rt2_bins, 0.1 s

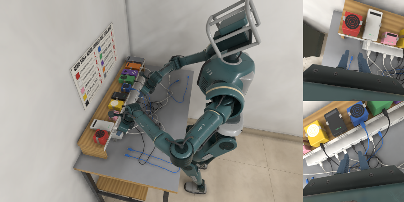R 505 -14 170, 49 -13 -86, -26 -97 0, 28. L 534 322 204, 43 0 -90, 0 -100 0, 28. Base. Camera 218 894 1060, 17 -69 -71, -97 -23 -1

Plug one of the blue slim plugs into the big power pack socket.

0 122 107 128 128 127 116 190 128 128 128 128 128 128 190 128 128 128
